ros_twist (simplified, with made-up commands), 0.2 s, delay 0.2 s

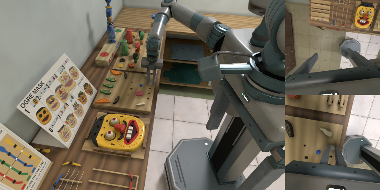R 391 -344 20, 0 0 -100, -97 25 0, 21. L 376 434 469, 0 0 -100, 0 -100 0, 128. Base. Camera 564 604 795, -9 -73 -68, -99 11 2

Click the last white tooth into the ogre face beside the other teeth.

right_twist: {linear: {x: 0.033, y: 0.078, z: 0.121}, angular: {x: 0.00, y: 0.00, z: 0.00}}
right_gripper: {position: 0.011}
left_twist: {linear: {x: 0.000, y: 0.000, z: 0.000}, angular: {x: 0.00, y: 0.00, z: 0.00}}
left_gripper: {position: 0.128}
cmd_vel: {linear: {x: 0.000, y: 0.000}, angular: {z: 0.00}}
